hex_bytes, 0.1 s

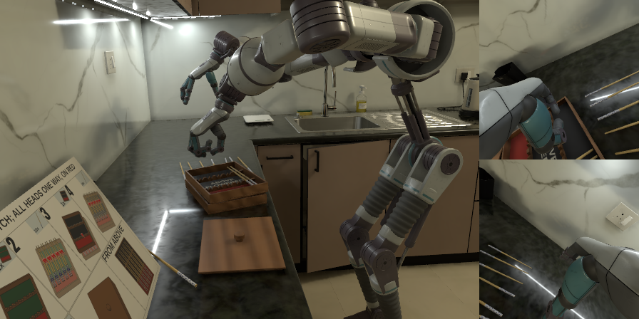R -164 218 1690, 0 100 0, -98 0 -18, 119, tips 21 -14 152, 30 130 154, 6 130 154. L -117 361 1304, 10 99 8, 94 -12 31, 3, tips 24 -41 133, 27 -75 135, 9 -54 92. Base. Camera 1284, -1 28 96, 100 4 0

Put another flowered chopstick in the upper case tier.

8008008008008008000008008008008008008008008008008ED7878558397EB83AF9B800800800800800800800800800800800800
